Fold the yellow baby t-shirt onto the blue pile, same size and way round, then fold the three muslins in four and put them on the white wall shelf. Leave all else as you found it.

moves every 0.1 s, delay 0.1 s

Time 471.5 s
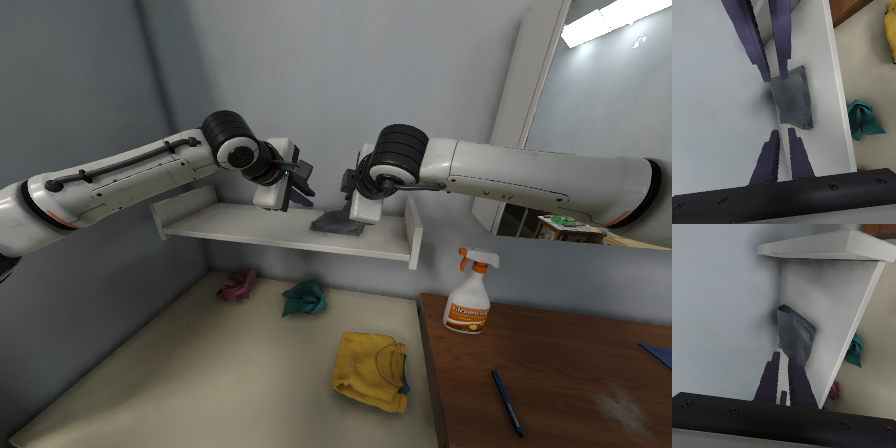C524 R511545377484551584483583447015e587520284 L487545384529556577483583446015e406530295 E506524

R505501516 L507502515
R507502520500501498500 L508502518500501499500
R508503522500501498500 L509502520
R508503523499502498500 L509503522500501499500
R508504525 L510504524500501498500
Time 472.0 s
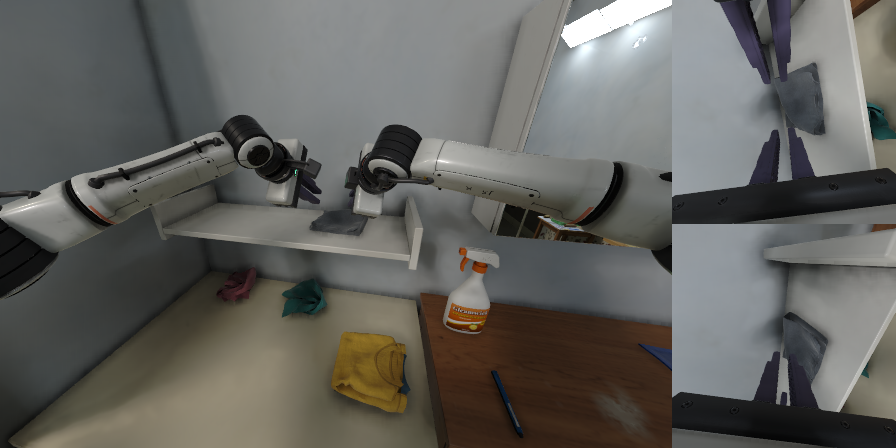C524 R514546388487552584485583446015e584521286 L491546394531556577484583446015e412531298 E506524

R508505527500502498500 L510506526
R509506527500502498500 L510507526500500499500
R508506526500502499500 L509506525500501499500
R508507524500502499500 L508506523
R506507521499501499500 L508507521500500499500
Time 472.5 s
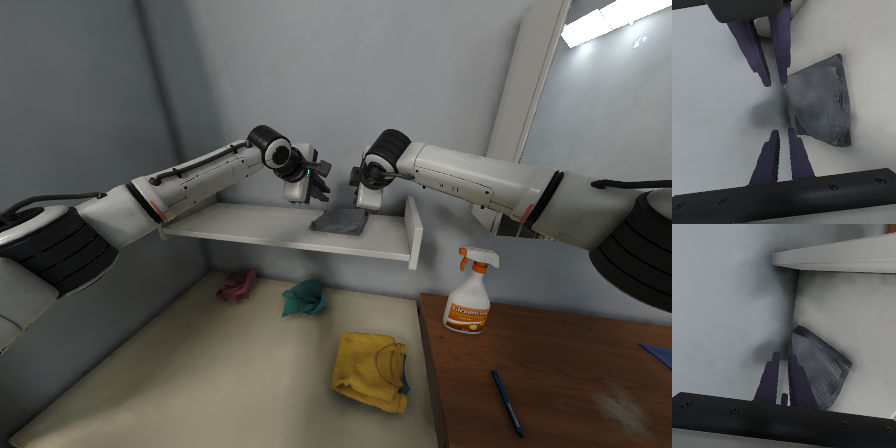C524 R519549402492554584485583446015e574525289 L496549408534556575485582445015e425533302 E506524

R506507519499501499500 L507507519
R505507517 L505507517500501500500
R503505512500501500500 L504505512
R502502505 L502502506500500500500
hold
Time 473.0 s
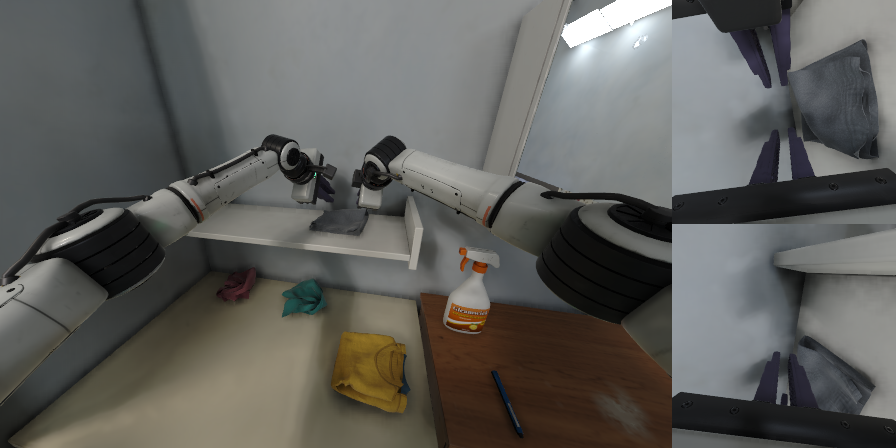C524 R521553411493555583485582444015e564529291 L499553417535557574485582445015e438535304 E506524

hold
hold
hold
R501500502 L499501496
R501501503 L499502492
R500503502 L499503490e486499499
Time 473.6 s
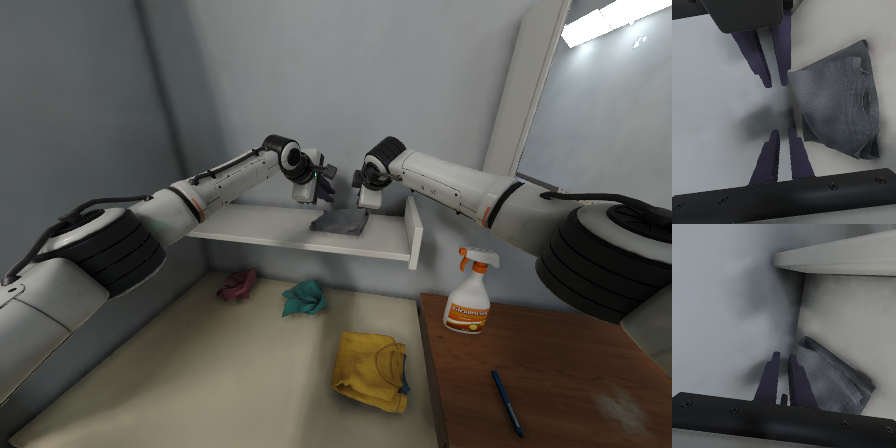C524 R522553411494555583485582445015e563529291 L499553416535557575485582445015e437535304 E506524

R501504502 L499504490
R501505502 L500505491
R500507502 L500508493
R500509501 L499509496
R500510500 L500510498
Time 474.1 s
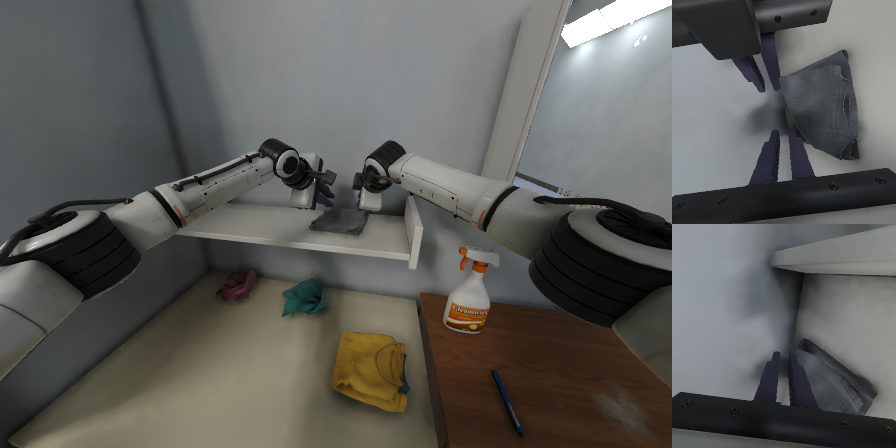C524 R522555412494555583485582445015e563530292 L499555412535556575485582445015e430535304 E506524

R501510500 L500510499
R501510500 L500510500
R500510500 L500510500
R500509500 L500509500
R500505500 L500506500
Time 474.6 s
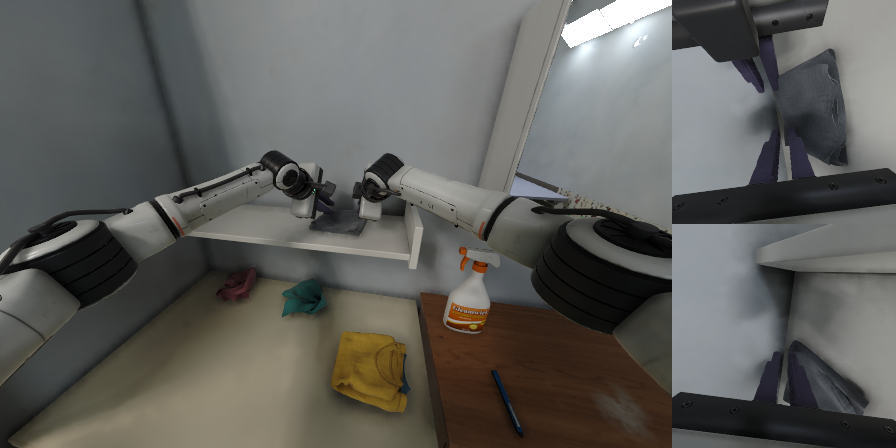C524 R522561412494555583485582445015e564533292 L499561411535557575485582445015e428538304 E506524

hold
hold
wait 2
R500501500
R500503499 L500502500
R500504499 L500503500
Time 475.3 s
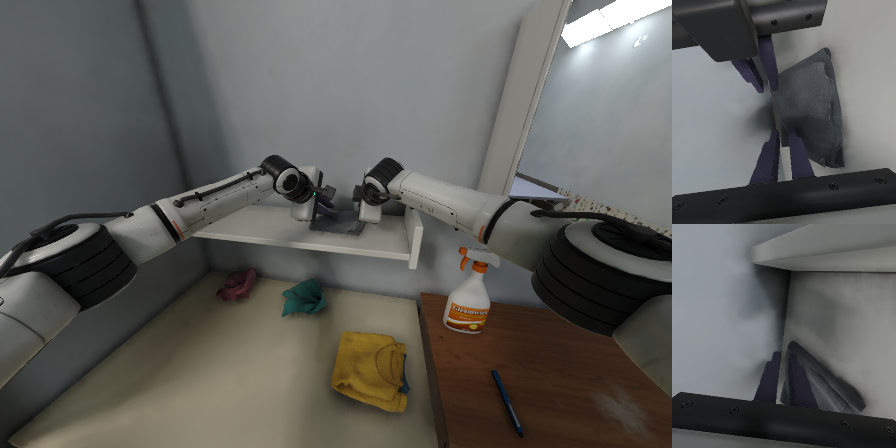C524 R522562412494555583485582445015e565533292 L499562411535557575485582445015e428539304 E506524

R500504500 L500504500
R501504500 L500504500
R501504500 L500504500
R500503500 L500504500
R499503500 L500504500
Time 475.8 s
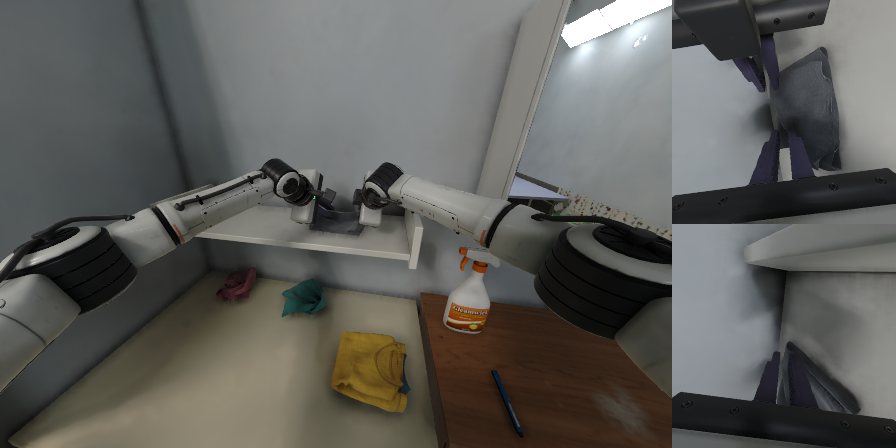C524 R522564412494555583485582445015e566534292 L499564411535556575485582445015e428540304 E506524

R500503500 L500504500
R500503500 L500503500
L500504500
R500504501 L500505500
L500506500
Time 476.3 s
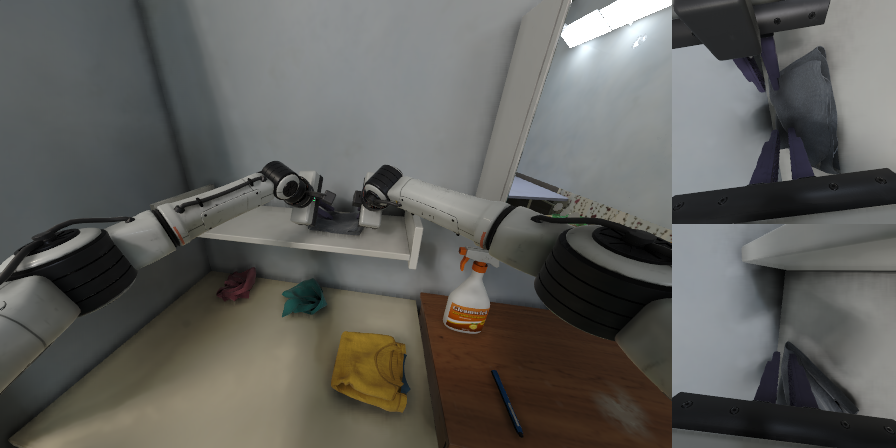C524 R522565412494555584485582445014e566535292 L499565411535556575485582445014e428541304 E506524

hold
hold
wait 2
L500506499
L500507497
L499507496
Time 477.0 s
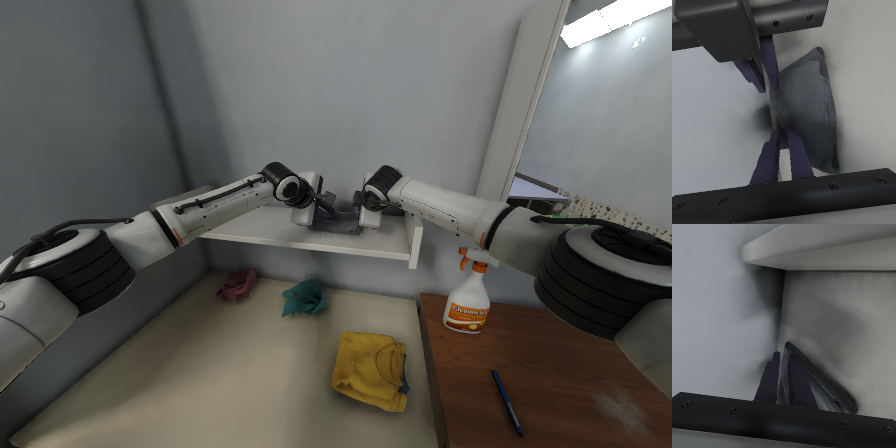C524 R522565412494554584485582445014e566535293 L499565411535556575485583446014e427541304 E506524

L498507495
L498507495
L498507495
L498507495
L498507495
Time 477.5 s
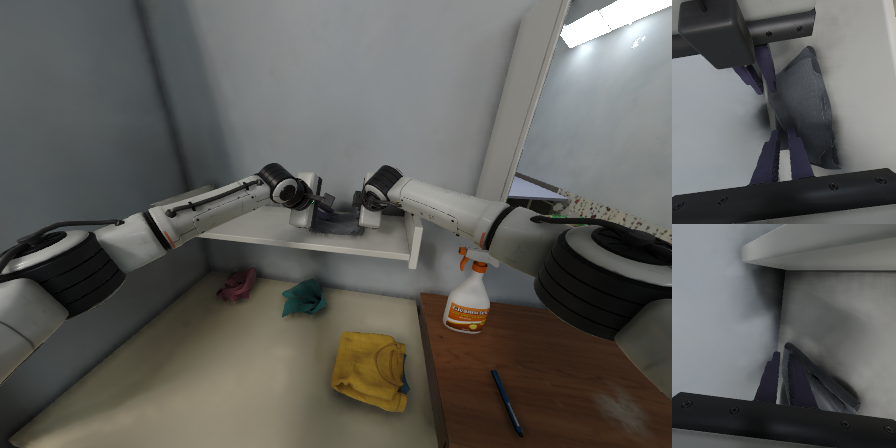C524 R522565412494554584485582445014e566535293 L498565408535555576485583446014e424541303 E506524

L498507495
L498507495
hold
L498507499
hold
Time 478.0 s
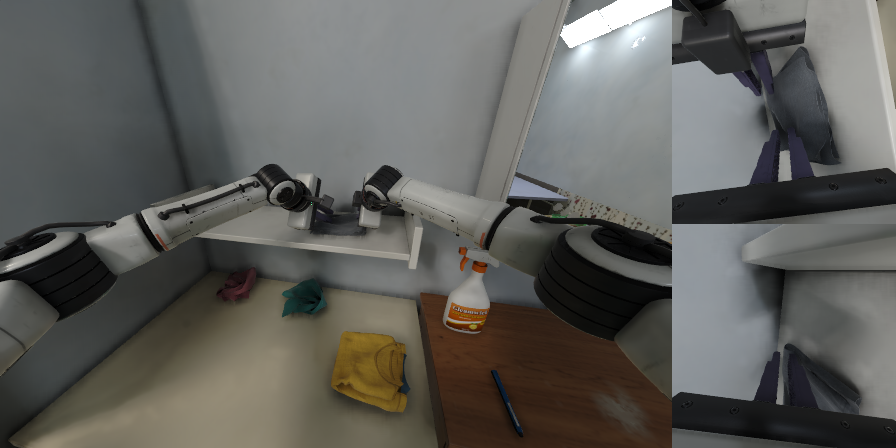C524 R522565412494554584485582445014e566535293 L498565406535555576485583446014e422541303 E506524

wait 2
R500499501 L498502500
R500494501 L498496499
R501488501 L499490499e502489500
R500484499 L500484499499500500500
R500482497 L499482498
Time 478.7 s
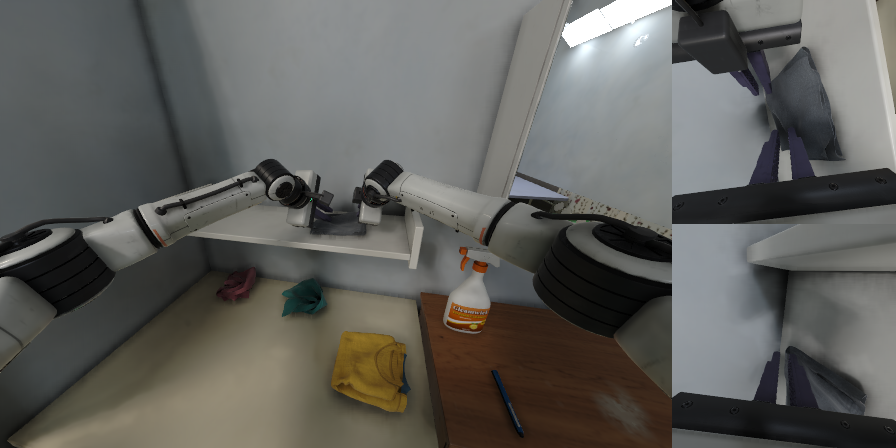C524 R522562412494555583485582445015e565533292 L497563405535557575485582445015e422539302 E506524

R500482495 L498483497
R500484493 L498483497
R500486491500501499500 L498485497
R500488491 L497488497
R499491492 L497490498
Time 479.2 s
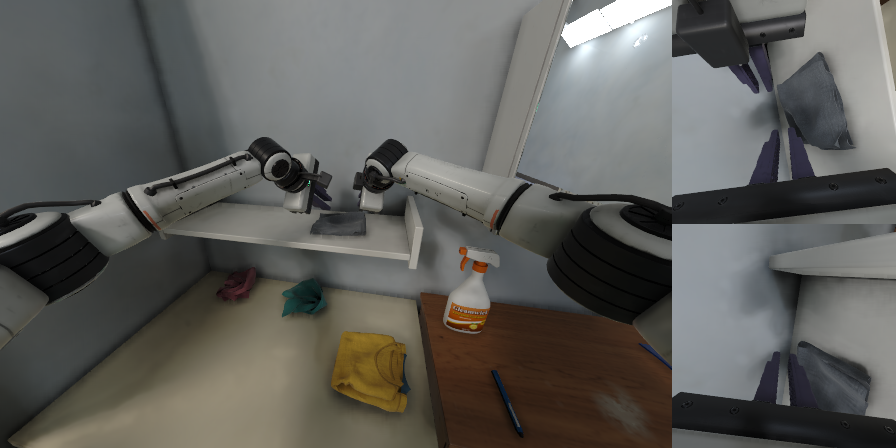C524 R522553409494555583485582445015e567528291 L497554404535557574485582444015e422535302 E506524

R500495495 L499495499
R501499498
L500500500
L500500500
E500502
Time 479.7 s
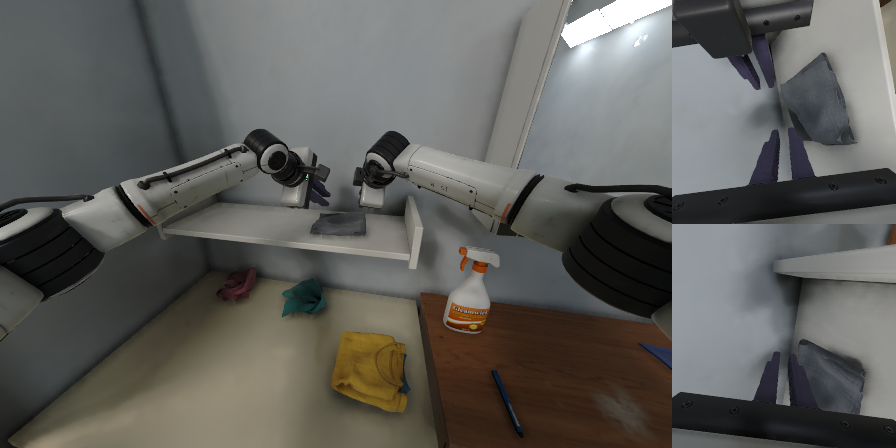C524 R522551407495555583485582445015e569526290 L496551403535557574485582444015e421534301 E506524

E506518
E516546
E526574
E530586
E526575
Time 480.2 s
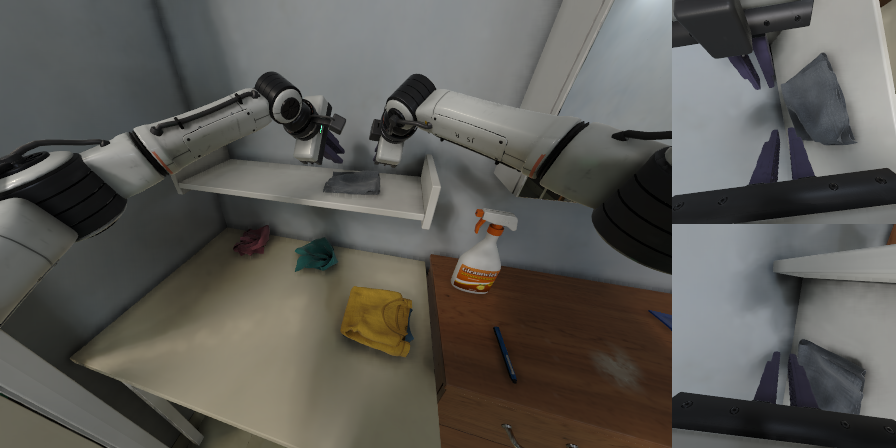C534 R532547406500555584482582446015e572523287 L506547404539557572482582445015e426530307 E509533

E517548
hold
hold
hold
hold
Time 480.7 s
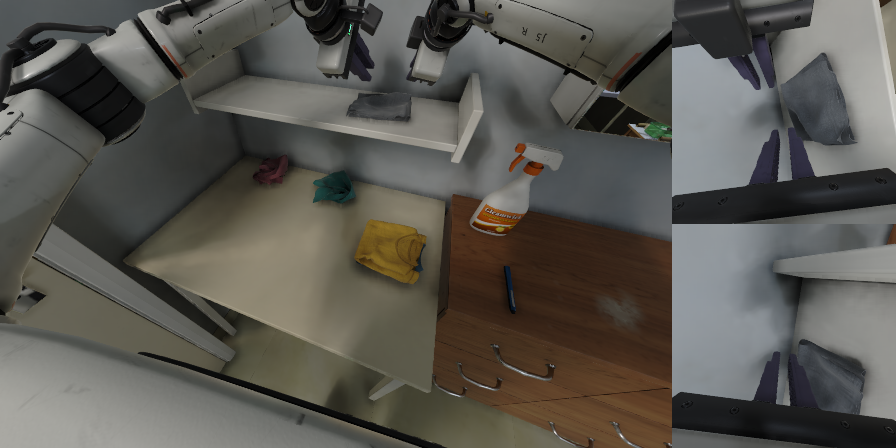C549 R549541405508555583477582448015e578517283 L523541405546557568477582447015e434524316 E514549

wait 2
B500500502
B500500511
B500500526
R497500501 L498500500500499500500 B500500542
R496500501500499500500 L497500500 B500500555
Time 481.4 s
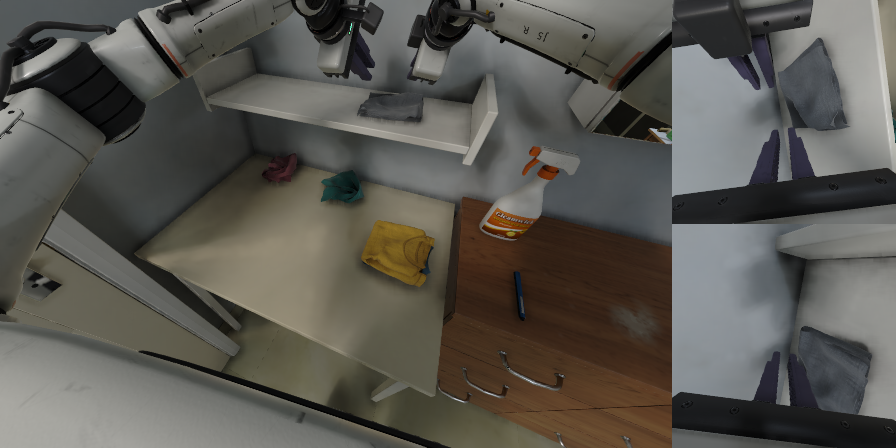C549 R549541405507555583477582448015e579517281 L523541405545557568477582447015e435524317 E514549

L498500500 B500500562
L499500500 B500500563
B500500559
B500500550
B500500537
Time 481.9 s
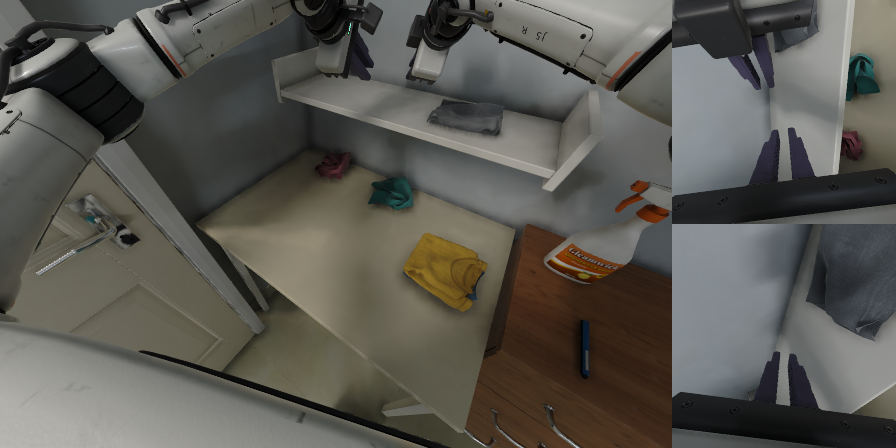C549 R549541405507555583477582447015e579517281 L522541405545557569477582447015e436524317 E514549

L502500500 B500500521
R502500499
R503500499 L503500499
hold
hold
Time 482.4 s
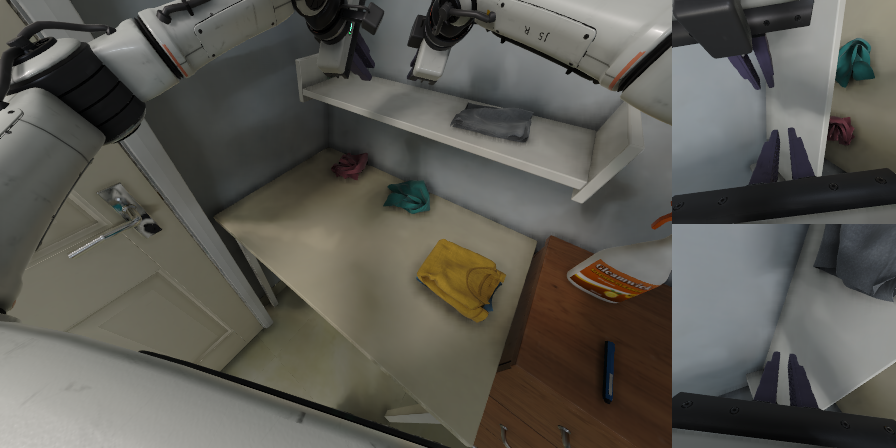C549 R549541405507555583477582448015e578517283 L523542405545557569477582447015e434524316 E514549

L499500501
R500500500500501500500
R500500500
R500500500500500500500
R500500500
hold
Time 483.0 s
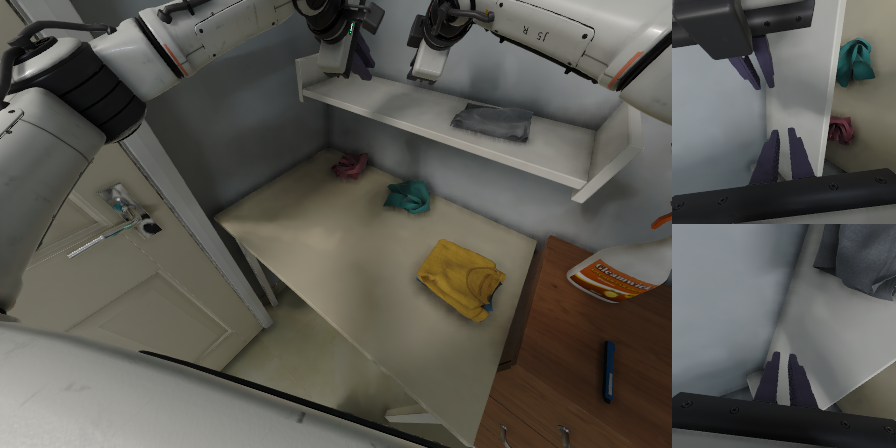C549 R549541405507555583477582448015e578517283 L523541405545557569477582447015e434524316 E514549

R500498494500500501500 L497498499500499500500
R498494482499499504500 L490494496498498500500
R498491473498499506500 L484491493497497499503
R498491469498499506500 L483491492497496499500
R497493469498499507497 L481494493497495500505
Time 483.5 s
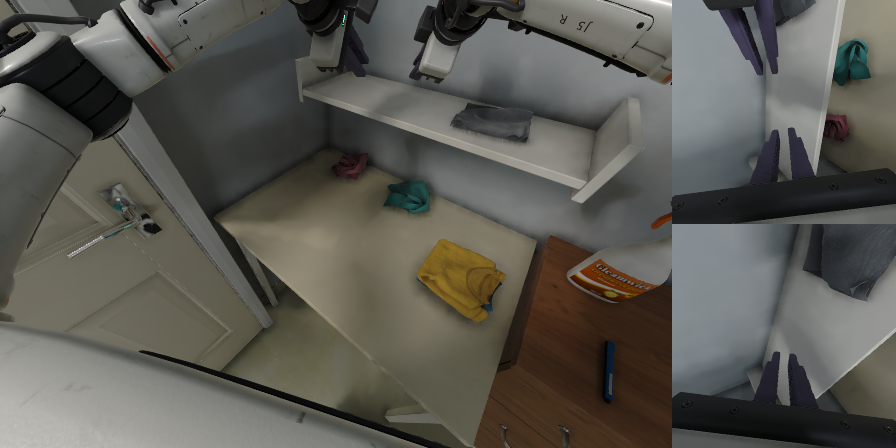C549 R549539398504556583473580447015e586515280 L519539403544558569479581445015e431523315 E514549

R496495469497498508500 L481496493497495499500
R496496469497498508500 L480497492497495499500
R495497468497498508500 L478497491496495499500
R494498469497498509500 L477498491495494499504
R492500471496498510500 L475501490494492499500
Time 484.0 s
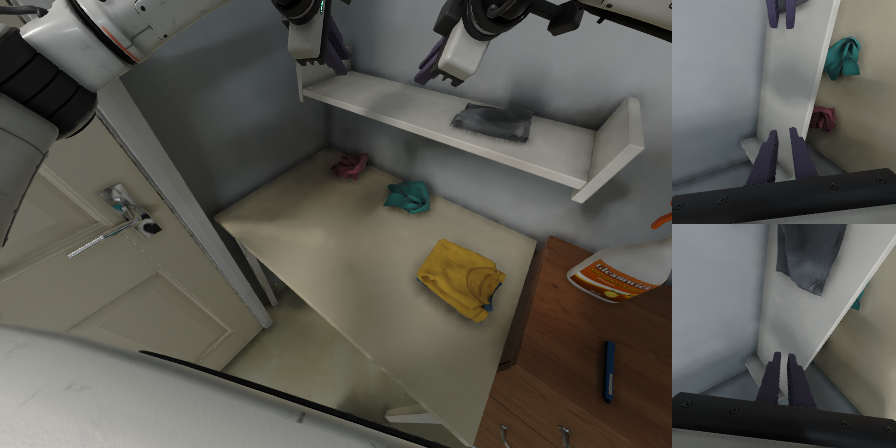C549 R546536379492559580463573442012e600514272 L506537398537562569487577437024e423521313 E514549

R491504472496498511497 L473505489493491498500
R490509473496498513500 L472511488491489496500
R489514474496497514500 L471517487489488496504e482502493
R489520476495497514500 L471523487489488496500e482502493
R490523480495497513500 L473525488489488496500
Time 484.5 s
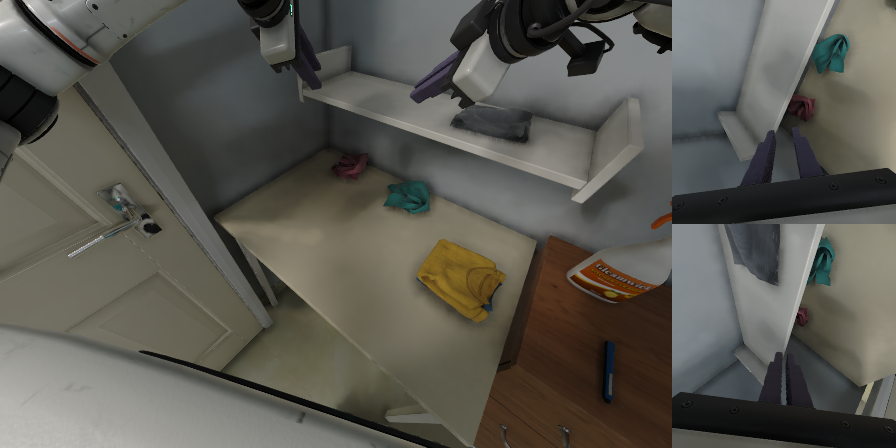C549 R541541363474560575450558436007e612519265 L491542392528571565506566425028e414521310 E514549

R491525484496497513500 L477528491489488496500
R493526489496497512503 L481528495489488496500
R495527494497498511503 L486527497490488497500
R495529497497498510493e508519493 L488527499491489498500
R496531498497498508500 L490528500492490499500
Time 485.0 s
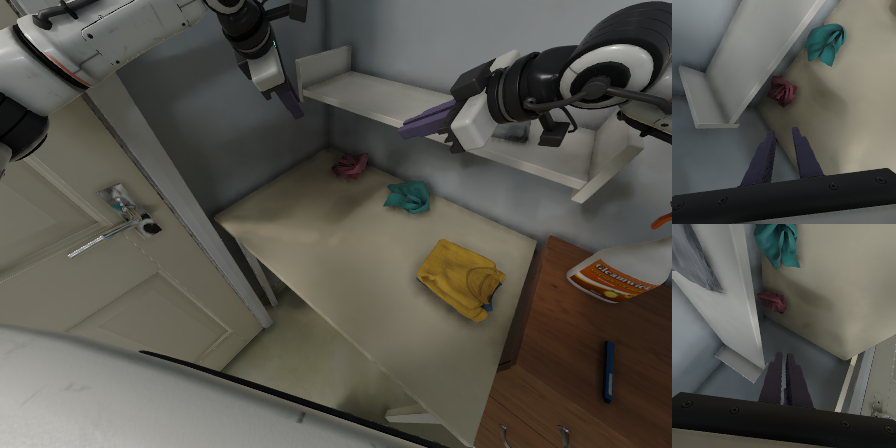C549 R537555357457557570441541430010e619531260 L480557388520581555529549418028e409526309 E514549

R497532499498498507500 L491529501492490499500
R497533499498499507500 L492528500493491498500
R497532500498499507500 L494528500494492498500
R496531500498499506500 L494526500494492499500
R496531501498499506500 L496526501494493499500
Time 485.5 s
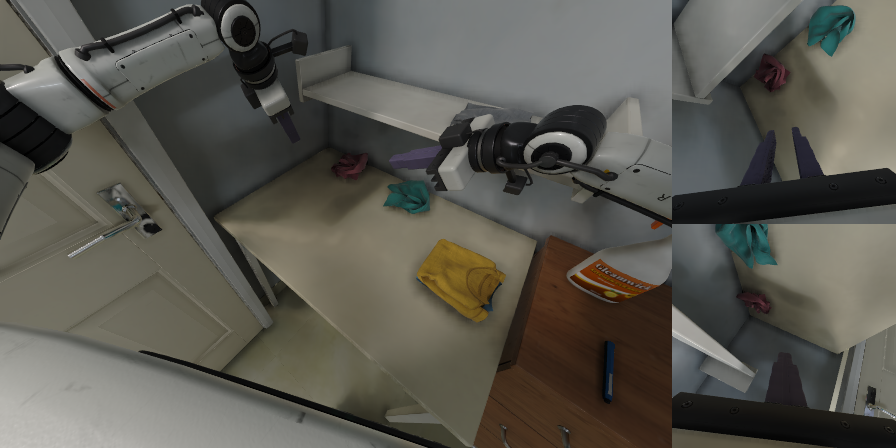C549 R535573356447554566438529427000e621542257 L475573388513588546545536418028e410531310 E514549

R496531501499499506500 L497525501495493499500e504505502
R497524501499499504500 L497520500496495499500
R499511501 L498509500
hold
hold
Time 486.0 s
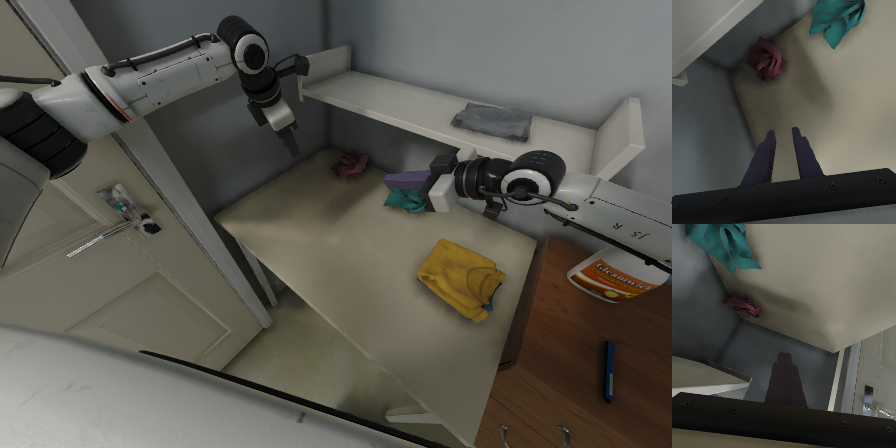C549 R533584357443551564437523425000e621550256 L474583388511591541552530420028e412533311 E514549

R500500500
R500502500 L500501500
R500507500e501504500 L500507500e500506501
R500515500e501513500 L500516500e501515500
R500522500500500501500e501521499 L500522501e501522500
R500526500e500524499 L500525501e500524500
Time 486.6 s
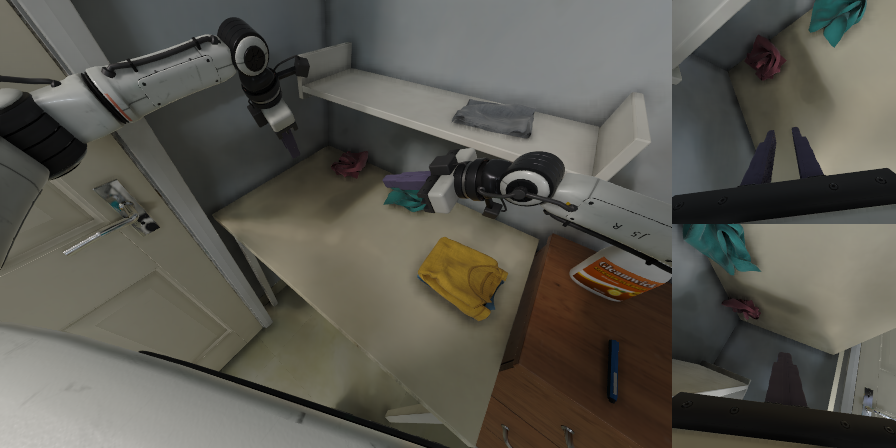C549 R533585357443551564437523426000e621549256 L474583388511591541552530420028e412533311 E514549

R501525500e500523499 L500524500e500522500
R500522500e500521500 L500522499e500521500
R500521500e500521500 L500521500e500521500
R500517500e500519500 L500518500e501520500
R500511500e500515501 L500511500e501515500
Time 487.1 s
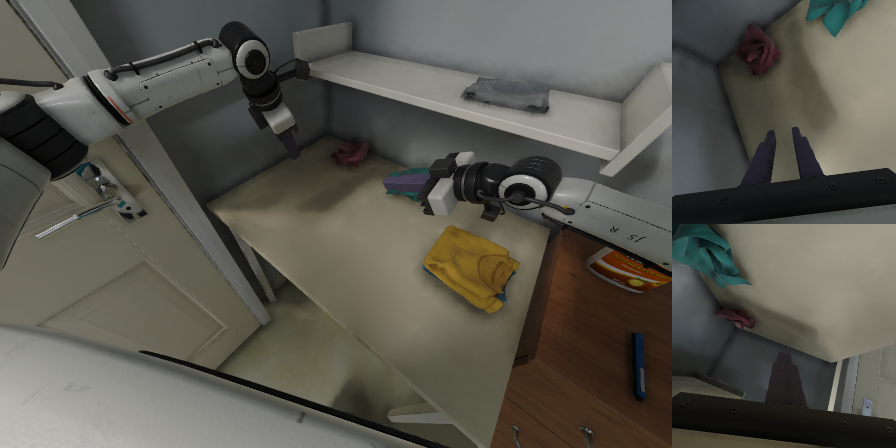C549 R533586357442551564437523425000e621551256 L474584388511591541552530420028e411535311 E514549

L500504500
hold
hold
hold
hold
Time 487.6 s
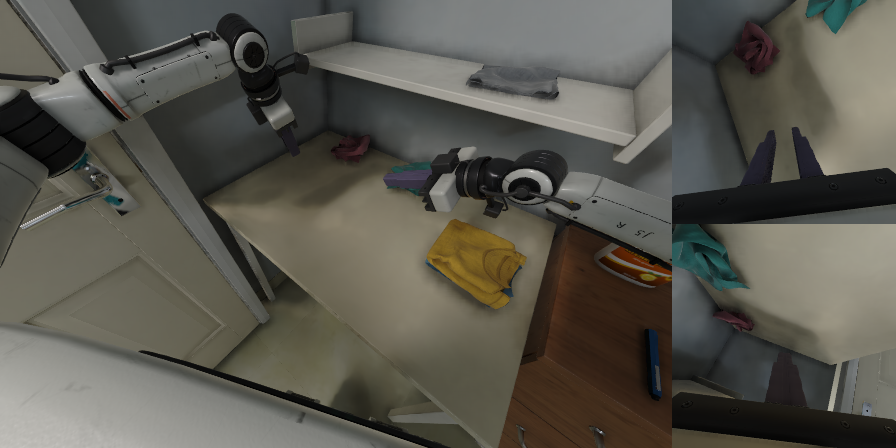C549 R533584357442550564437523426000e621549256 L474582389511591541552530420028e412533311 E514549

hold
R498500499
R495498499500499501500
R492496498501497503500
R489494497501496504500
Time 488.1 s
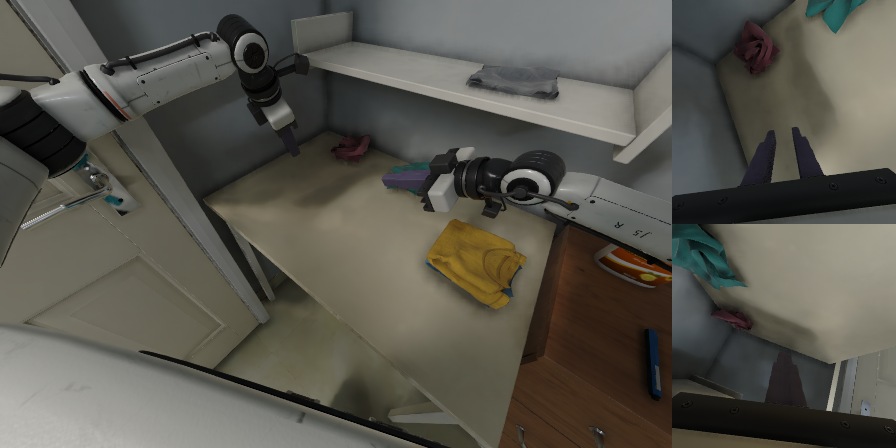C549 R532583356441550563438522425000e621549256 L474582389511591541552530420028e412533311 E514549

R486492497501496506500e498500502
R483489497502496507500e498500502
R483486497502495508500e498501502
R482483497503495510500e498502502
R483480499504496511500e498502502
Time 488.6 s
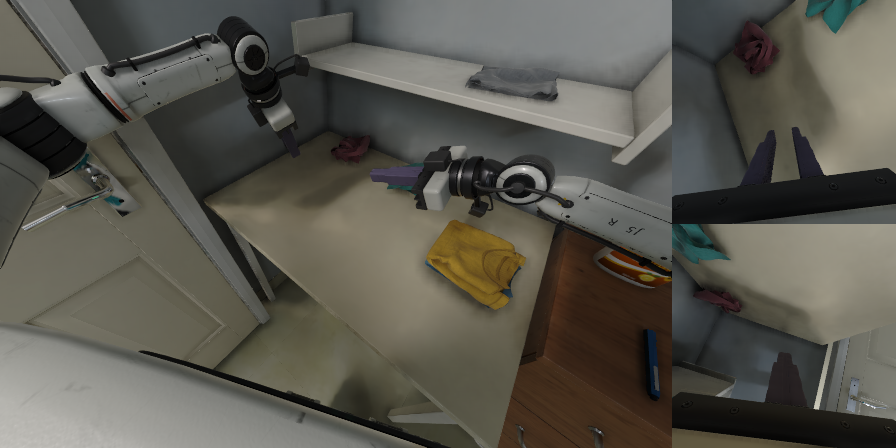C549 R523578355430539559442517420000e620550257 L474583389511591541552530420028e412533311 E514549

R484478501504498511500e497502503
R486476505504499512500e496502504
R490475508505501513500e496503504
R495476511505504512500e497503503
R499477514504506512500e496503504
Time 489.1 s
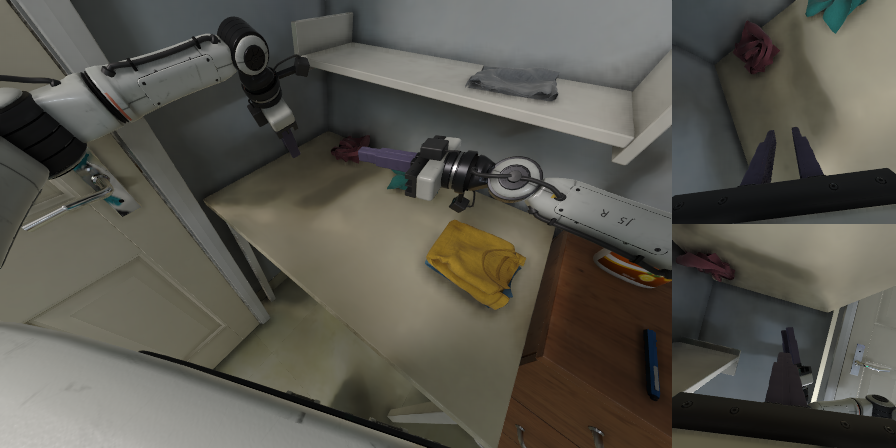C549 R516565357422517561440510421000e618550259 L474583389511591541552530420028e412533311 E514549

R503480518503507511500e495505504
R509486521502509509500
R513491522500512508500e496504503
R515497523498513507500e496501504
R519507525496515504500e495502505
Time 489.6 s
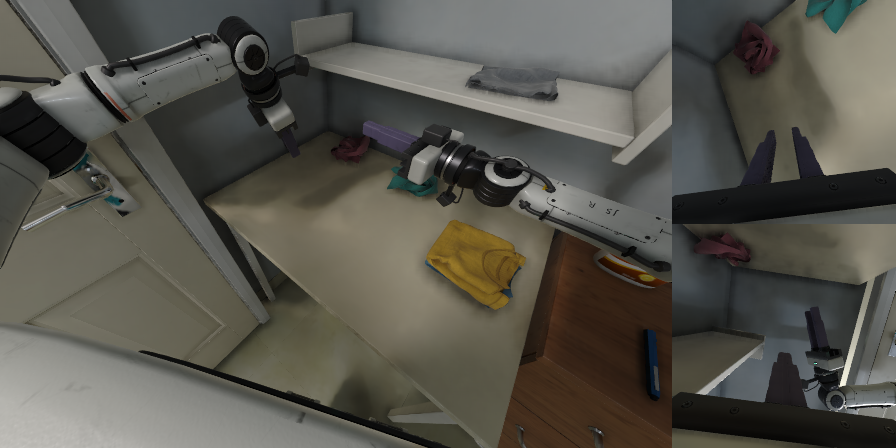C549 R520556368432502573427501432000e615552261 L474583389511591541552530420028e411533311 E514549

R520514523494514502500e495504504
R519521519492513500500e495503504
R518526515490512498500e495503504
R516532511488511496500e495503504
R513535506487509495500e495502504
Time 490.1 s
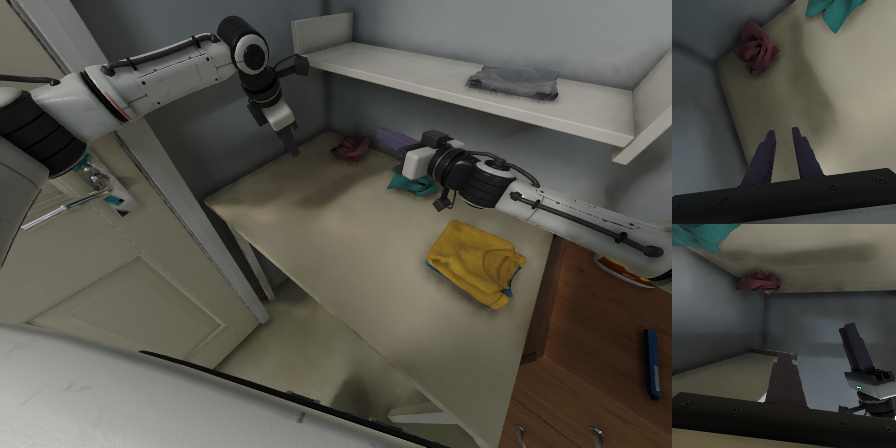C549 R530565378451511586413492451000e613554264 L474583389511591541552530420028e412533311 E514549

R510537501486506495500e496502503
R507537497486504495500e496502503
R504536493486502494500e496500504
R501534490486501494500e496499504
R499530489487500495500e496500503
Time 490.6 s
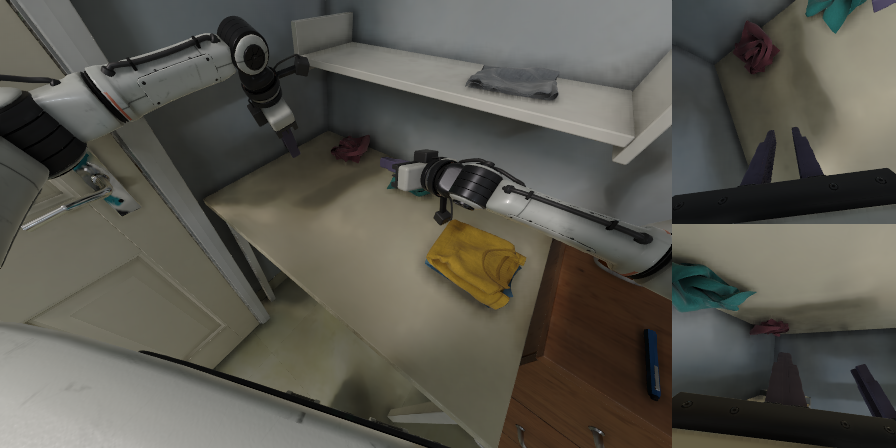C549 R535587378463540584407491464000e610555265 L474583389511591541552530420028e412533311 E514549

R498527488488498496500e497501502
R498523487490498497500e498500502
R497519488492498498500e499500501
R497514490493498498500e499499501
R498510492494498498500e499499501
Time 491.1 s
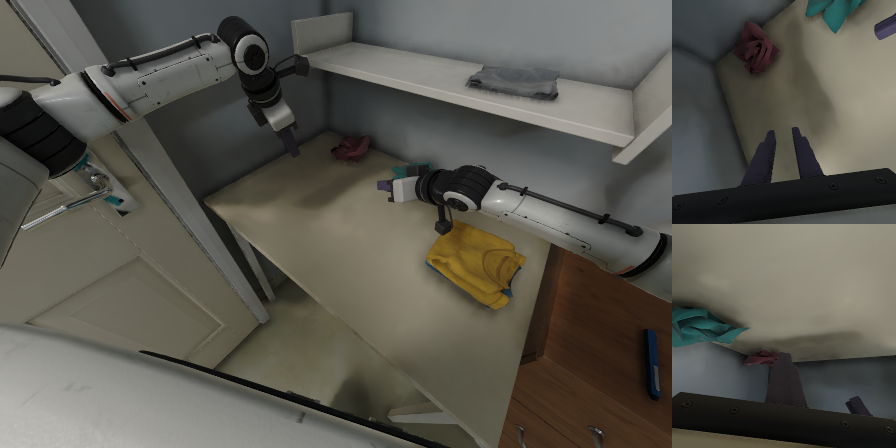C549 R534600372464557574408490463000e609556267 L474583389511591541552530420028e412533311 E514549

R498506495e499500501
Re499500501
hold
R500500500499500500500
R500500500
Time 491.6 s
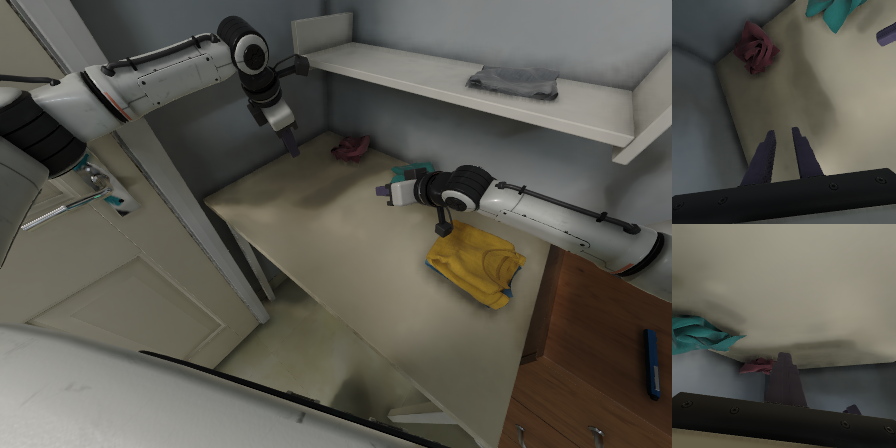C549 R533603369464561570408489462000e609556267 L474583389511591541552530420028e412533311 E514549

hold
R503500504
R507500511500501500500
R509501516500503499500
R510501518500503499500
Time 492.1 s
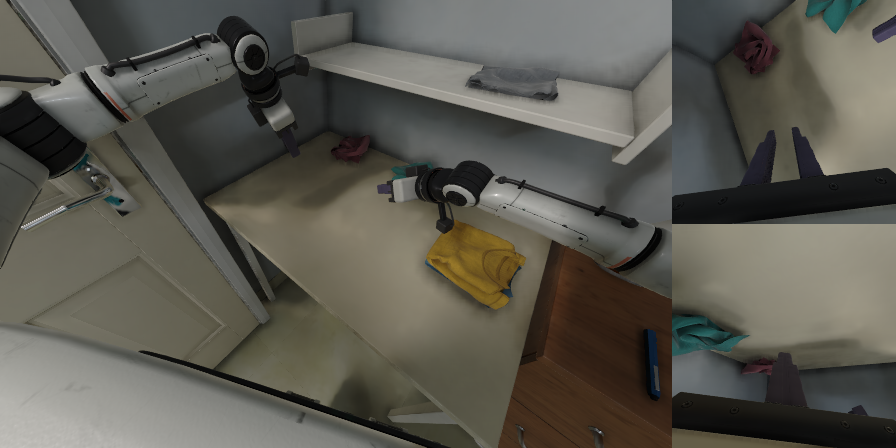C549 R535603372465562570408489463000e608555268 L474583389511591541552530420028e412533311 E514549

R512501519499503499500
R513502521499504499500
R513503522499504499500
R514504523499504499500
R515506525499505499500
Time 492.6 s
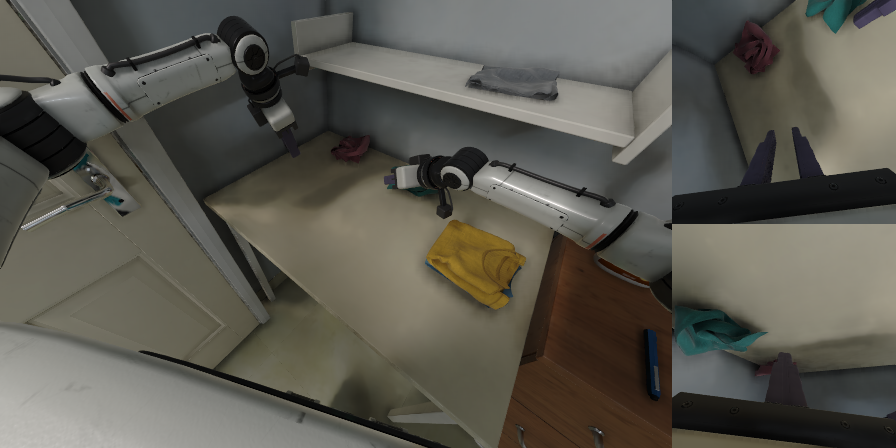C549 R542604384471564571405490470000e602553272 L474583389511591541552530420028e412533311 E514549

R516508525499505499500
R515511523499505498500
R513514520499505498500
R509516514499504499500
R506517508
